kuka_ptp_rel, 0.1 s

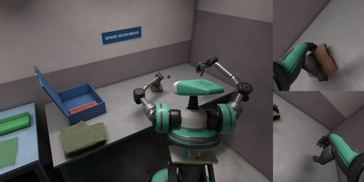R joints 128 43 -83 78 -95 68 -161, 708 -184 203, 13 5 -99, 94 31 14, 43, tips 15 18 124, 21 76 125, 4 76 125, -12 76 122, -28 78 109. L joints 112 35 -89 72 59 -71 59, 752 205 16, 2 1 -100, -96 -29 -2, 96, tips 15 18 119, 21 -112 121, 4 -112 122, -13 -113 118, -28 -110 98. Torso joints 91. Base. Camera -803 288 1003, 83 7 -55, 5 -100 -4

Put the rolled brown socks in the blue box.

L: PTP_REL {A1 0.00, A2 0.01, A3 0.01, A4 0.19, A5 -0.05, A6 -0.10, A7 0.16}
L: SET_thumb({thumb_x 0.0, thumb_y -6.0, thumb_z 2.0})
L: SET_index({index_x 0.0, index_y 5.0, index_z 2.0})
L: SET_middle({middle_x 0.0, middle_y 6.0, middle_z 1.0})
L: SET_ring({ring_x 0.0, ring_y 6.0, ring_z 1.0})
L: SET_little({little_x 0.0, little_y 4.1, little_z 2.1})
